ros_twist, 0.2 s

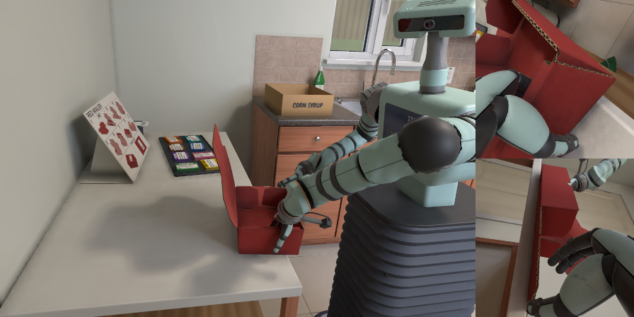R 356 -278 810, 90 1 -43, 19 89 42, 44, tips 13 11 104, 18 68 105, 3 68 105. L 496 113 827, 31 14 -94, 6 98 17, 30, tips 12 -18 104, 17 -61 105, 3 -60 105. Base. Camera 748 828 1359, -18 -91 -36, -98 18 5

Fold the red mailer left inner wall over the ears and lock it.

right_twist: {linear: {x: -0.011, y: -0.005, z: 0.003}, angular: {x: 0.00, y: 0.00, z: 0.00}}
right_gripper: {position: 0.044}
right_thumb: {thumb_x: 0.000, thumb_y: 0.000, thumb_z: 0.000}
right_index: {index_x: 0.000, index_y: 0.000, index_z: 0.000}
right_middle: {middle_x: 0.000, middle_y: 0.000, middle_z: 0.000}
left_twist: {linear: {x: -0.013, y: 0.003, z: -0.001}, angular: {x: 0.00, y: 0.00, z: 0.00}}
left_gripper: {position: 0.029}
left_thumb: {thumb_x: 0.000, thumb_y: 0.000, thumb_z: 0.000}
left_index: {index_x: 0.000, index_y: 0.000, index_z: 0.000}
left_middle: {middle_x: 0.000, middle_y: 0.000, middle_z: 0.000}
cmd_vel: {linear: {x: 0.000, y: 0.000}, angular: {z: 0.00}}
